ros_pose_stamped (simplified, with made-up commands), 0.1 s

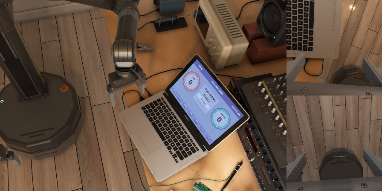R 599 29 161, 0 0 -100, 0 -100 0, 110. L 457 491 185, 21 -3 -98, 25 -96 8, 109. Camera 998 396 1124, -49 14 -86, 25 97 1
right_pose: {position: {x: 0.5988, y: 0.0292, z: 0.1607}, orientation: {x: 1.000, y: 0.000, z: -0.001, w: 0.001}}
right_gripper: {position: 0.1100}
left_pose: {position: {x: 0.4574, y: 0.4909, z: 0.1851}, orientation: {x: 0.986, y: 0.130, z: 0.100, w: 0.027}}
left_gripper: {position: 0.1093}

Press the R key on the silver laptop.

finished: true
